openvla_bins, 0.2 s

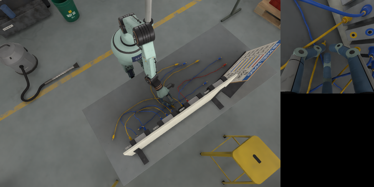R 231 74 1236, 60 74 29, -46 62 -63, 12, tips 0 -13 147, 11 7 147, -14 8 147. Base. Camera 2083, -8 -36 -93

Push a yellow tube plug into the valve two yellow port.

134 137 133 128 128 128 9 128 130 127 126 127 127 129 127 127 128 128 128
